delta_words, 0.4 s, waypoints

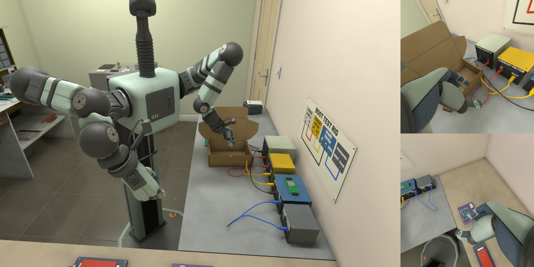R -100 404 456, 17 67 72, 50 57 -65, 13, tips 12 22 104, 12 59 105, 5 36 62, -8 34 56. L 161 594 950, 42 86 -28, -28 -17 -95, 27, tips 13 -12 105, 12 -67 105, 5 -36 62, -9 -34 55. Base. Camera 788, 1 49 87, 100 -1 0

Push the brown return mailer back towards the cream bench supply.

R right 0 tipaway 0 L left 11 up 8 near 18 tipnear 1 cw 2 tipright 1 open 1t500500500i500500500m500500500r500500500 B500500500
